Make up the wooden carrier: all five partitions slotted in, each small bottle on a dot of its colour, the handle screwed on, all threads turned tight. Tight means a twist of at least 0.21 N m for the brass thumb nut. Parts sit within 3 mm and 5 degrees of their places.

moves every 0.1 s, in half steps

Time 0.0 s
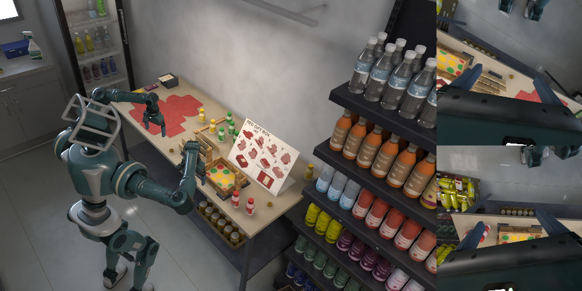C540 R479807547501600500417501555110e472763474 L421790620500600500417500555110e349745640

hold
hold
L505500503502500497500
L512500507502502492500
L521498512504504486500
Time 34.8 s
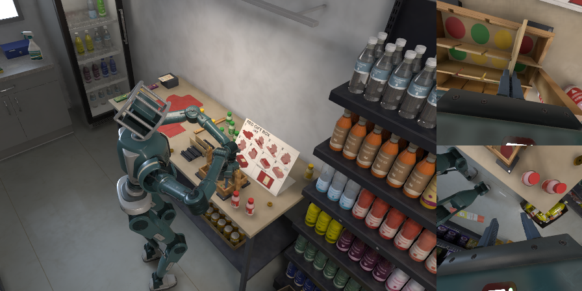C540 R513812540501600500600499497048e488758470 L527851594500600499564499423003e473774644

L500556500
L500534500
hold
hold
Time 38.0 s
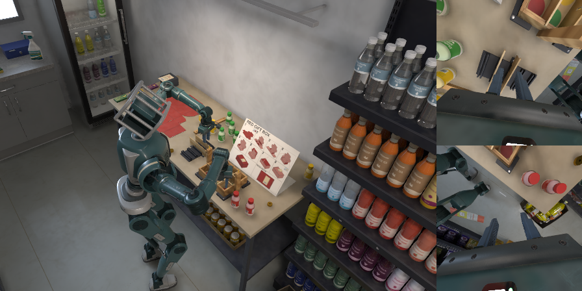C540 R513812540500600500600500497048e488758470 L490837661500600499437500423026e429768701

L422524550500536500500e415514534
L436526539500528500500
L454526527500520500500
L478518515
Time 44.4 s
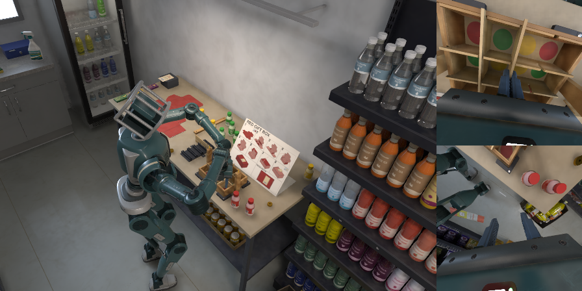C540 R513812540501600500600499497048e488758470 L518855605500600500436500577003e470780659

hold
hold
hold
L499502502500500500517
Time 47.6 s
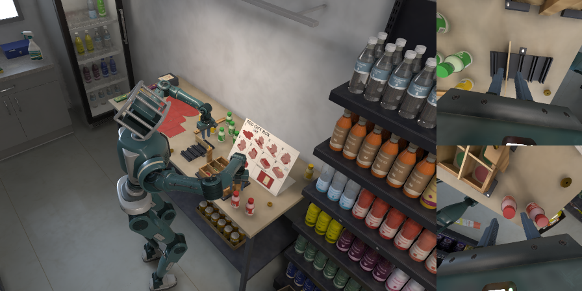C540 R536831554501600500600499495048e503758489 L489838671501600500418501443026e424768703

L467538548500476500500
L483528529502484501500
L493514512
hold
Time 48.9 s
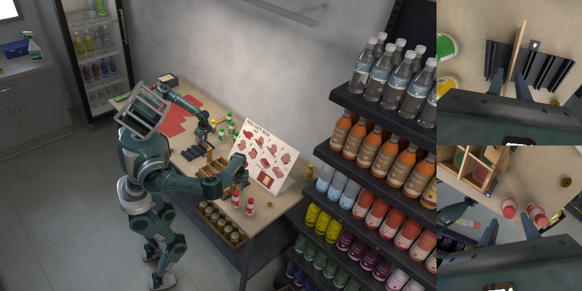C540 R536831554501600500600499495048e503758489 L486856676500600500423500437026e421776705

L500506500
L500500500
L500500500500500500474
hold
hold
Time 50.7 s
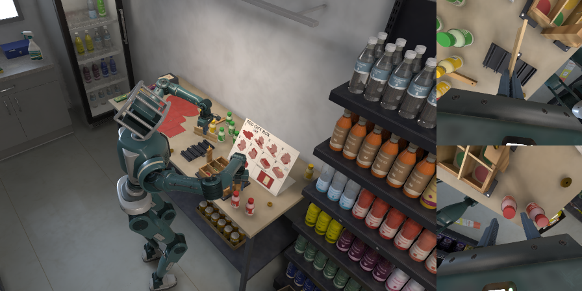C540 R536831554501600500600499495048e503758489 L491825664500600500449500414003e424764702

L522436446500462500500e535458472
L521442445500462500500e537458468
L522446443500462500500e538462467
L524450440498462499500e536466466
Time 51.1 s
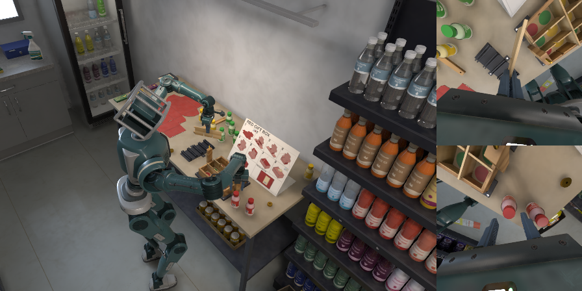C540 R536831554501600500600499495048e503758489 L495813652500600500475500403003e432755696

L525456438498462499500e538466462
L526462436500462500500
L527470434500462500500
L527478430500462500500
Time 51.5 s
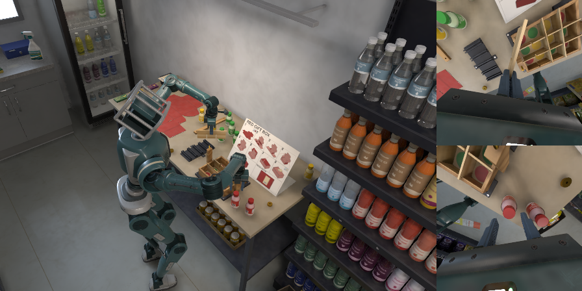C540 R536831553501600500600499495048e503758489 L500806639500600500502500400003e440749687

L528490428500462500500
L529506427500462500500
L528530433498462499500
L524550440498462499500
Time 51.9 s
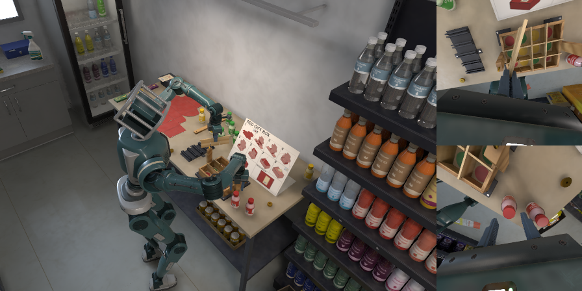C540 R536831553501600500600499495048e503758489 L506809624500600499530500405003e450747676

L518568453500462500500e536512463
L515582462500462500500
L512594475501462498500
L507598483499466497500
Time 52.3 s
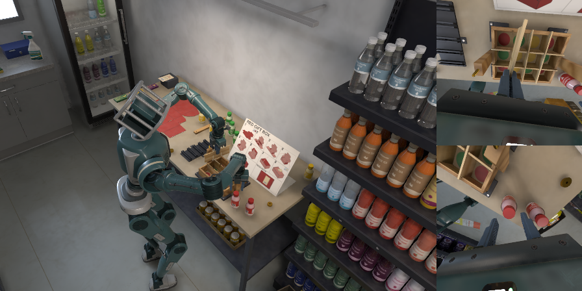C540 R536831553501600500600499495048e503758489 L509824617500600500552500415003e457751669

L502586492498474499500
L501562498500482500500
L500532500500490500500
hold
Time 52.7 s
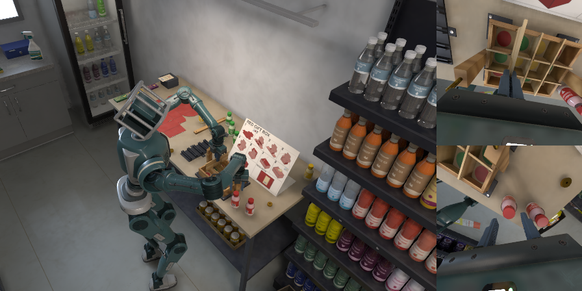C540 R536831554501600500600499495048e503758489 L509838616500600499564499423003e461757668

L500500500
hold
R500504500 L500502500
R499522502e505518499 L500512500
R499542502e512536500 L498524499502500501500
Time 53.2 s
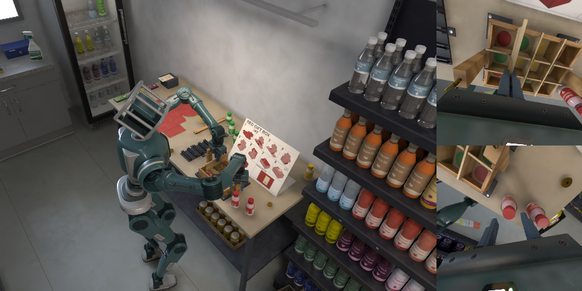C540 R536833554501600500600499495048e504759489 L509839616500600499564499423003e461757668

R501552503502500501500e511532502 L500528500
R502548501502502501478 L500528500
R500528500 L500540500
R500510500 L500554500
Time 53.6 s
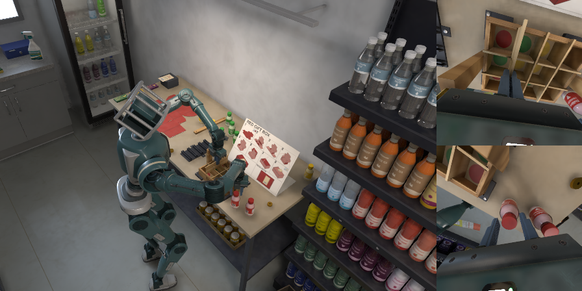C540 R536842554500600500600500494039e505764489 L509845615500600500564500423003e463761667

L499562502
L499556502
L500536500
R498500499500500500497
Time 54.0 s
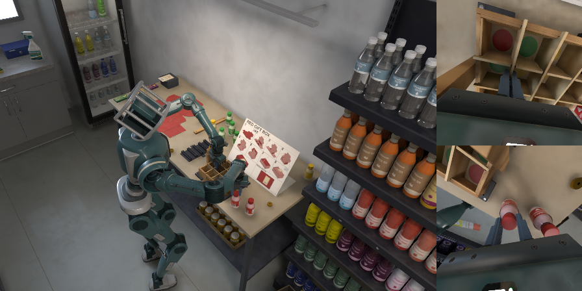C540 R536842554500600500600500494029e505764489 L509856616500600499564500423003e465767666

hold
R500500500
hold
hold
L500504500500500500517
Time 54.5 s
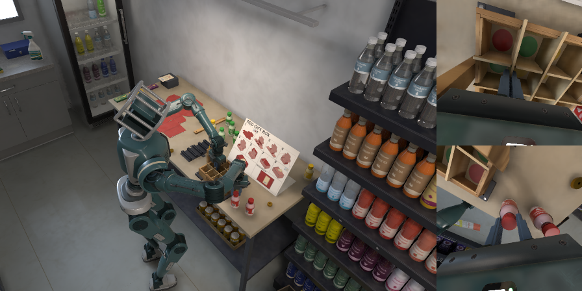C540 R536842554500600500600500494029e505764489 L509856616500600500564500423003e465767666

hold
hold
hold
R498482503 L500482500
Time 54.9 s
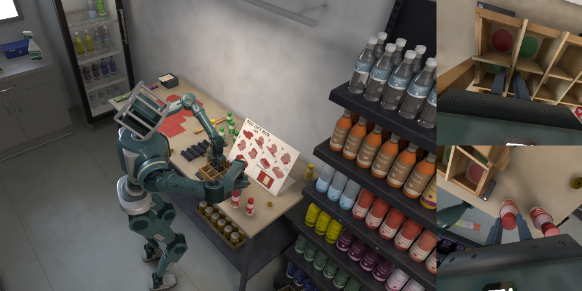C540 R536842554500600500600500494029e505764489 L509857616499600500564500423020e465767666

R495452509 L500456500
R483426525 L517436510501504498528e490464501
R467416545 L545434526503510495500
R453424565 L567440548505514491500
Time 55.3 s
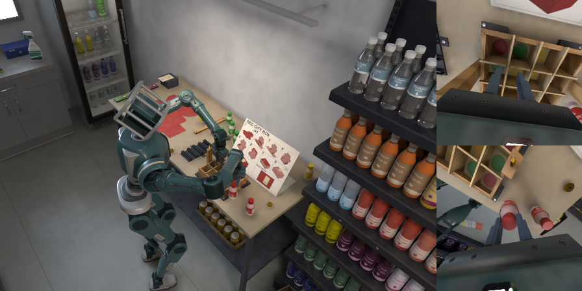C540 R532829559500600501600500494029e505759491 L513846618501600501562500421032e463761667

R446440577 L571454569508518491500
R440454583500502500500e509460563 L561464586509520489500
R436462586e507460571 L550470596507522488500
R434470589500502500500e506464580 L539472604508524486500
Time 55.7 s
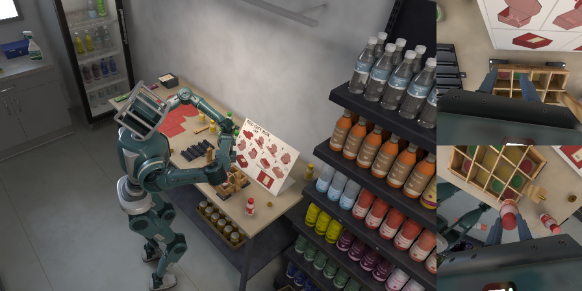C540 R520818576501600500600499494029e506751504 L526837635509599505550499413048e460760671

R433478591 L530476608508524486500
R432484592500502500500 L520478609507524483500
R432492592 L515482609507526483500
R433504591 L511484608507526483500
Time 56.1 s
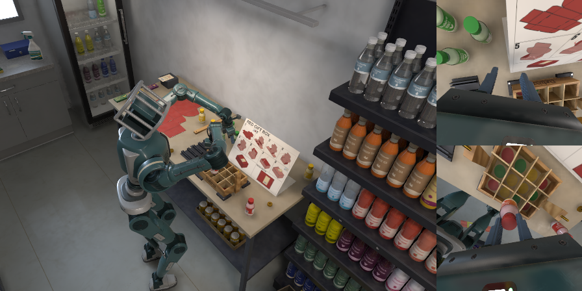C540 R506815595501600500600499492029e507746522 L532833657522597507533499406048e452760682

R434516589e489492598 L508486609505526484500
R445528574 L505488610503526483500
R464536551 L505488610503526483500
R480532526502502501500 L504490609505524484500
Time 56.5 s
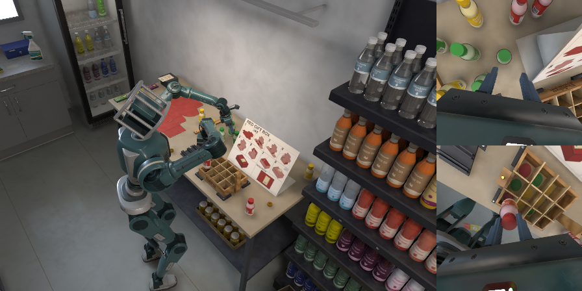C540 R494821612501600500600499492029e506746540 L534829683536593504513499401048e442764692

R495516509 L505494607504522486500
L505496607501520487500
L507500606500520488500
L508506593500516488500
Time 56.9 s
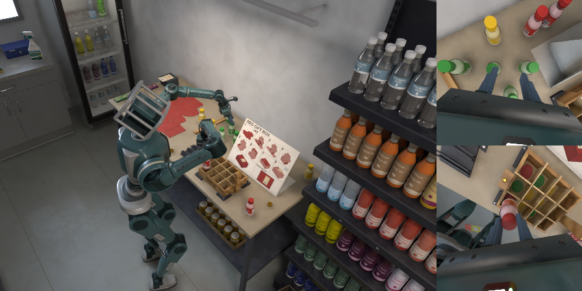C540 R494822612500600500600500491029e506747541 L535829706545589498498499400048e436771698

L508514570501512491500
L506514541
L504508516501504498500
hold
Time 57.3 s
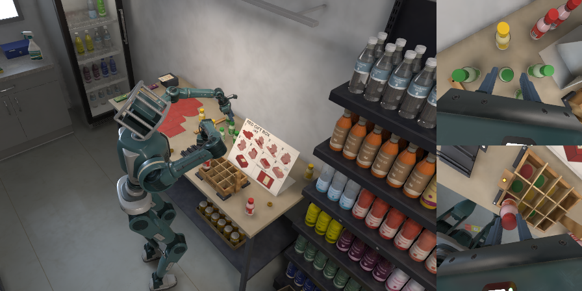C540 R494822612500600500600500492029e506747541 L536831714547588496493499400048e437776698

hold
hold
R501510503 L502522501
R502520504 L503544499
R502526504 L503554499e509518496
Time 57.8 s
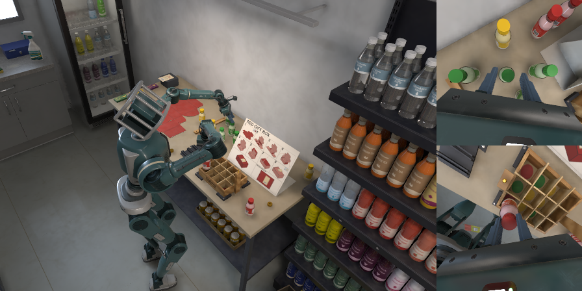C540 R494824613500600500600500492029e506748542 L536834714548588496494499400048e438778697

R501526503 L502546501500500500478
R500538500 L500528500
R500552500
R498560499
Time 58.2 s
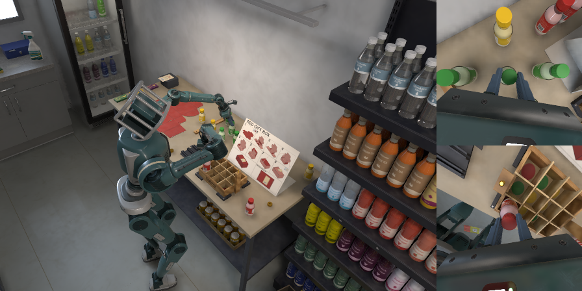C540 R495833613500600500600500491029e508752544 L537842714547588496494499400029e439780697

R498554499
R500532500
hold
hold
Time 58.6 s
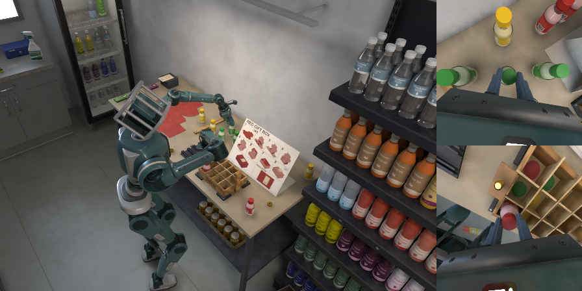C540 R495840613500600500600500492029e509756546 L537842714547588496494499400028e439780697

R500502500500500500513
hold
hold
hold
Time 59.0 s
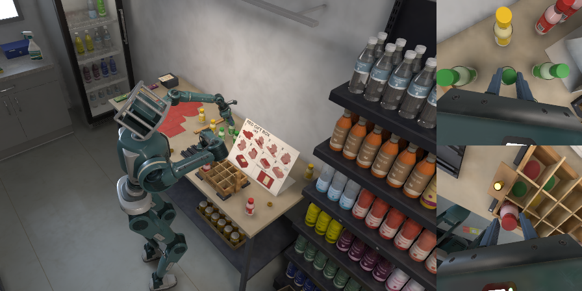C540 R495840613500600500600500492042e509756546 L537842714547588496494499400028e439780697

R500496500 L500494500
R500472500 L500464500
R505442496500500500506e491466483 L499430497
R520424477 L496400486501504498500
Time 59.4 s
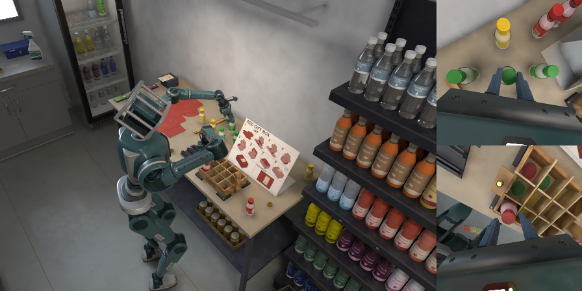C540 R495834613500600500600500492043e508753544 L537835714547588496494499400028e438777697

R540424456 L493392473500508500500
R556442435 L492398451500510500500
R567460425500498500500 L488414428500512500500
R571478419 L484432408500512500500
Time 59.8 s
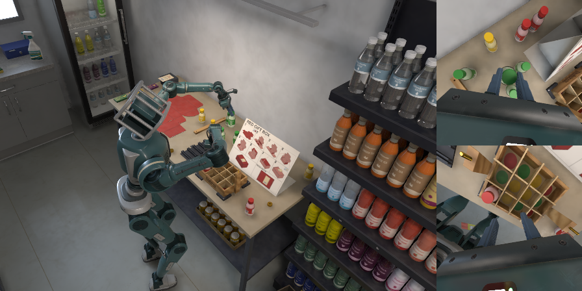C540 R506822601500600501600500492048e508748528 L535815704547588493487500401028e434767698

R574488416 L483448398500512500500
R574494416e497510417 L480464391500514500500e484468500
R574498416e493512424 L480476387498514499500e488470497
R574502416500498500500e493516429 L480486384498514499500
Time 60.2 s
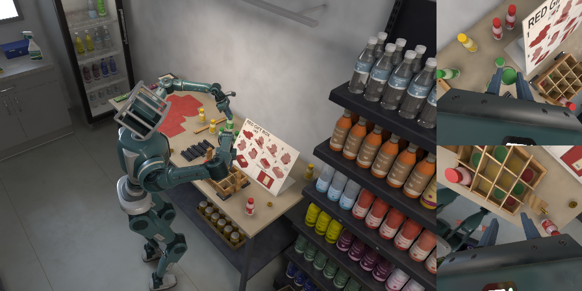C540 R523820581500600501600500493048e508750510 L530806678547588488476500403028e430760698

R574506416 L480492384499516502500
R574510416 L480498384499516502500
R573514418498498499500 L478502383500516500500
R573516418 L478506383500516500500
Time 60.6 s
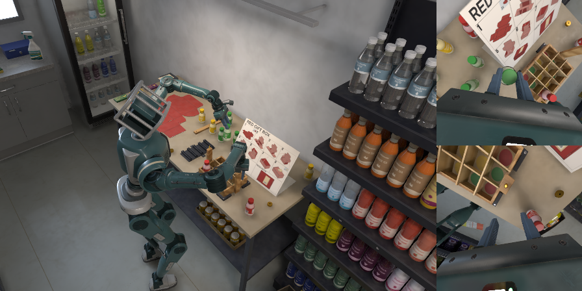C540 R538822563500600500600500494048e506756497 L525806654545588483465500406028e432756696

R572520420 L480510384500516500500
R573524418e491522467 L480514384500516500500
R569528422e494518475 L479518386498516499500e534484469
R553530441 L479520386498514499500
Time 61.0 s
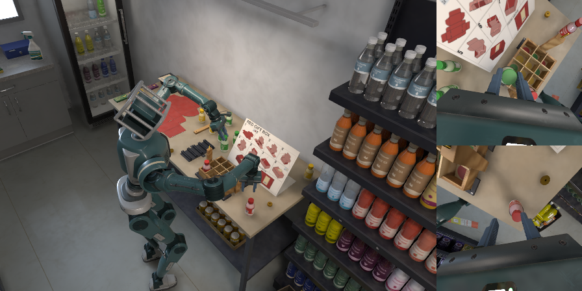C540 R551827548500600500600500494048e505761490 L521808632543588479456500410028e438753691

R535530460 L479524388500514500500
R518518481 L479526388500514500500
L479530388499514502500
L478534390500512500500e551492440
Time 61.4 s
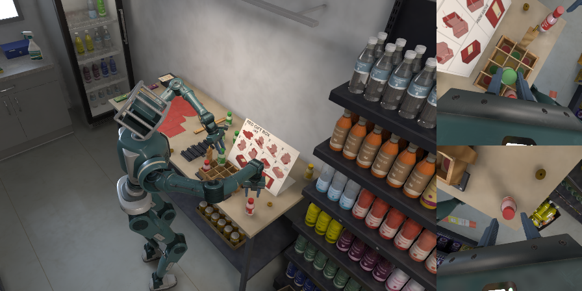C540 R556831542500600500600500494048e505763489 L516815606540588474446499416028e448751681

L482536397500510500500e548492438
L486536418500508500500
L489532443
L495520474498502499500
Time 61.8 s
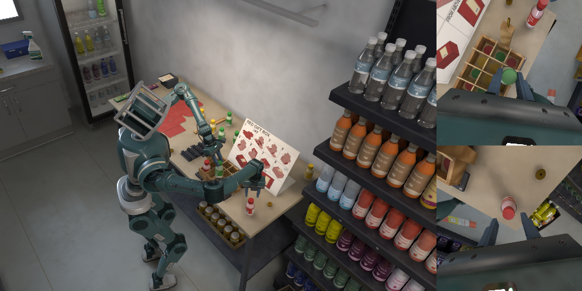C540 R556831542500600500600500494048e505763489 L512822590539588472443500418028e457751669

L498506492
R500500500
hold
R500504500 L500500500
R498524499 L500510500
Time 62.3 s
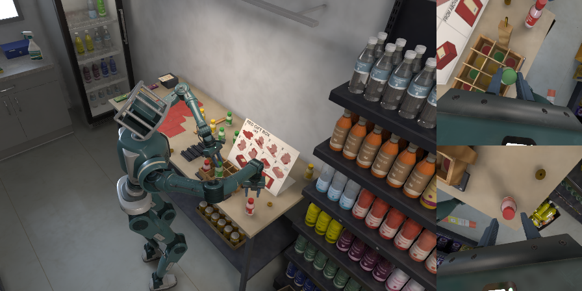C540 R556831542500600500600500494048e505763489 L512823590539588472442499418028e458751669

R498544496 L500520500
R498554496 L500524500
R499550497500498500478 L499528502
R498530499 L499540502
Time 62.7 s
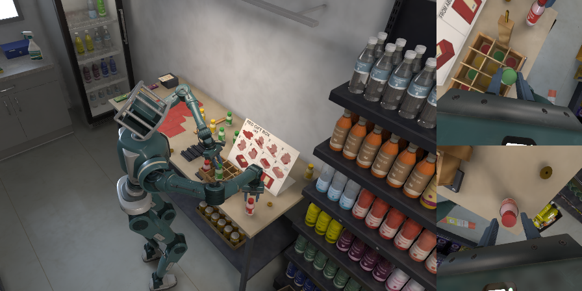C540 R555841541500600500600500495046e506767489 L512827590539588472442499418028e459754669

R500510500 L500552500
L500558500
L500552500e514522492
L499532502
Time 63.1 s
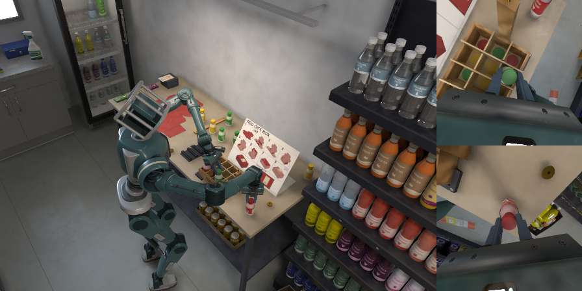C540 R555842541500600500600500495029e506768489 L512838590539588472442499418028e462759667

hold
hold
hold
L500504500502500501514
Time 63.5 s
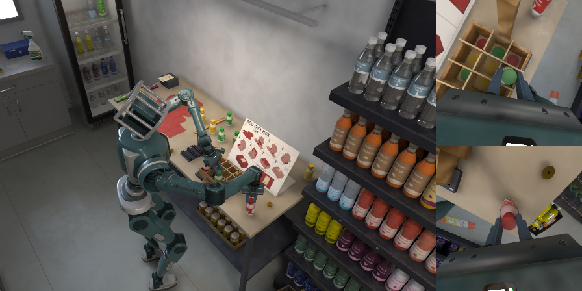C540 R555842541500600500600500495029e506768489 L512840590539587471442499418029e462760667

hold
L500502500
hold
R495484504 L500484500
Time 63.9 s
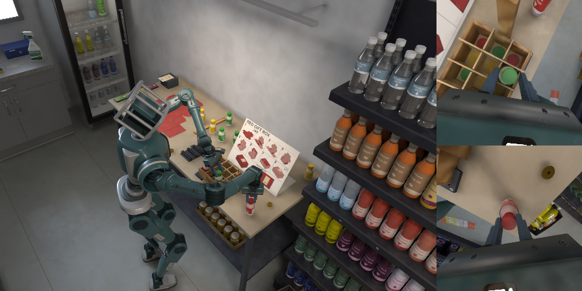C540 R555842541500600500600500495029e506768489 L512840590539588472442500418042e462760667

R491454511 L500456500
R477432528501502498500 L505432515500496500506
R456428551e494462510 L511422541501492503500
R439438569500502500500e499460522 L519428567501490505500
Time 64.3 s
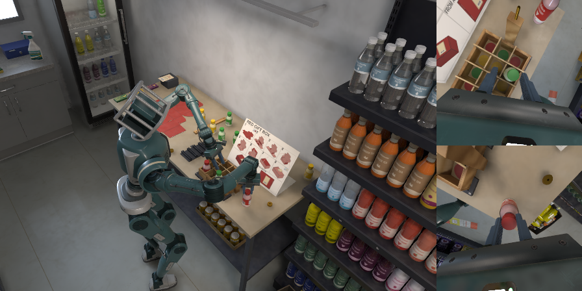C540 R549829549501600500600499494029e505762489 L514826595539588474445499416048e458754670

R432450576e502464529 L525444584501488505500
R431460578e507470536 L530464596504486505500
R430468580500502500500e508470542 L531476601504484505500
R427476582e508472549 L531484606503482506500
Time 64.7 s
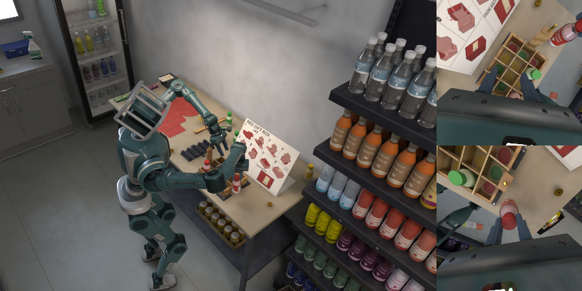C540 R534821566501600500600499493029e506755496 L521819615538590480455500411048e451752679

R427486582500502500500e509474556 L531488606503482506500
R434498573e510482554 L531494606503482506500
R453510553e509492544 L531498606503482506500
R473514531e505500526 L533502607502480508500
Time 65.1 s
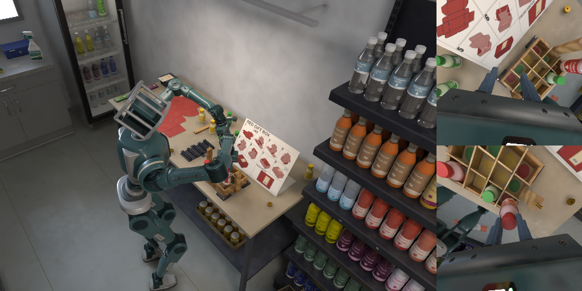C540 R523821579501600500600499492029e508751507 L527818635536592486465499406048e446755685

R488508512e503500511 L533504607502480508500
R498502503502502501500 L532506604503482506500
L530510603503482506500
L531514606503482506500
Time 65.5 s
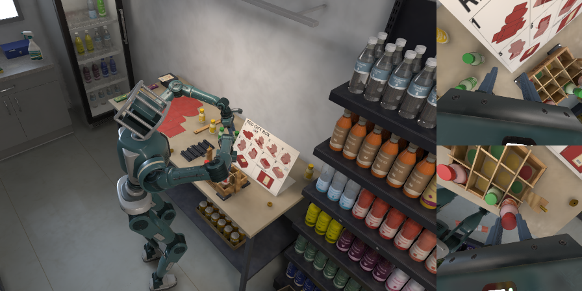C540 R522822581501600500600499491029e508751509 L534819657532594492478499402048e446759687

L531520606501484505500
L531526601501486505500
L530534596501486505500
L524538579502488504500
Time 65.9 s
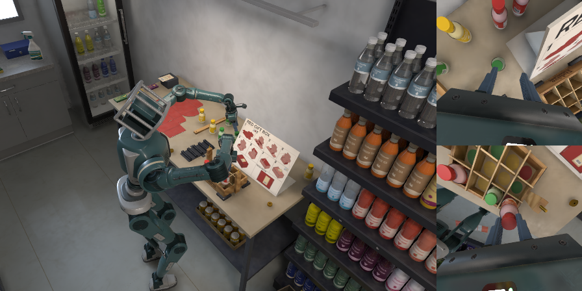C540 R522822581501600501600499491029e508752509 L541826681528596496490499400048e450766686

L516540556502492501500
L509532528502496501500
hold
hold
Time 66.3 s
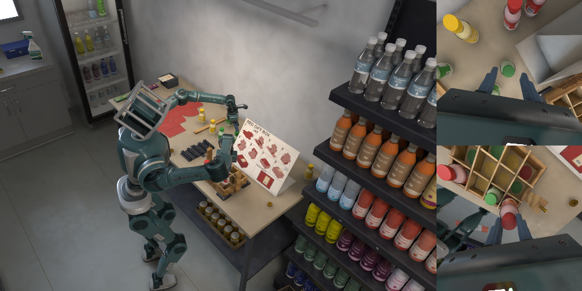C540 R522822581501600501600499491029e508752509 L542831687527596498493499400048e453771684

hold
L500500500
R500504500 L502512501
R498514499 L503536499
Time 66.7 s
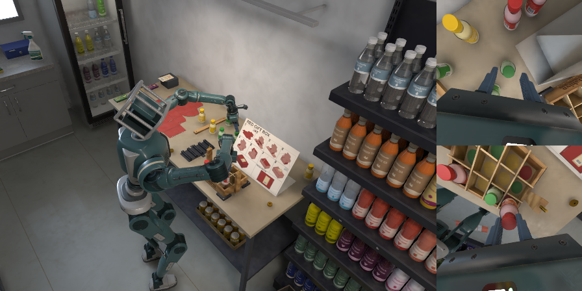C540 R522823581501600501600499491029e508752509 L543832687527596498493500400048e453771684

R498522499 L503552499
R500526500 L500554500
R500534500 L500540500500500500477
R500548500
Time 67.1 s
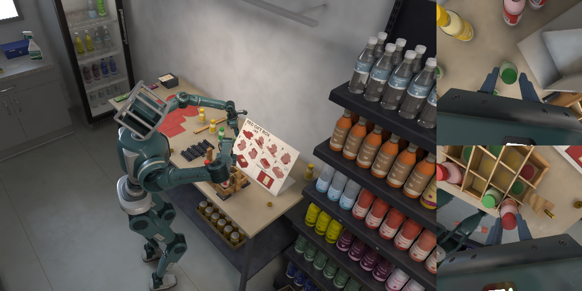C540 R522830581501600501600499491029e509754509 L543843686527596498493500400040e454776684

R498558499
R498558499
R498542499
R500520500
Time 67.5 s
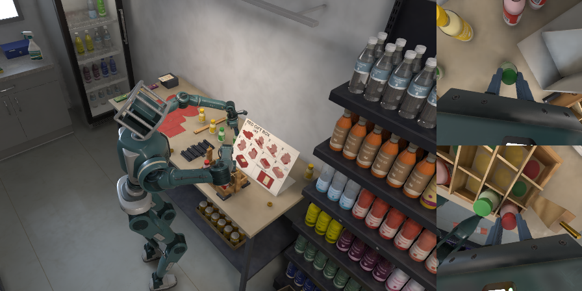C540 R522840580501600500600499491029e512759511 L543842686527596498493500400028e454776684

hold
hold
L500500500
R500502500500500500513
hold
